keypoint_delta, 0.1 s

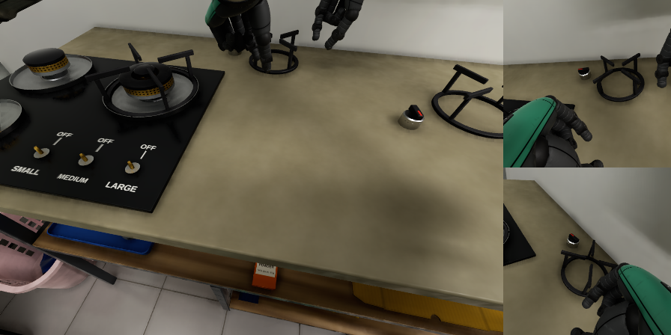R 142 169 467, -31 94 -13, -39 0 92, 15, tips 15 25 124, 15 68 126, 7 44 74, -10 40 66, -21 39 59. L 18 173 382, 32 94 13, 39 -1 -92, 14, tips 15 -26 125, 15 -67 126, 6 -43 74, -10 -40 66, -21 -39 59. Base. Camera 284, 1 77 63, 100 -2 0

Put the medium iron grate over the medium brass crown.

R508501500496499504500499495t500500500i500500499m500500500r500500500l500500500 L508499499497501501497501501t500500500i500500499m500500500r500500500l501500499 B498456477
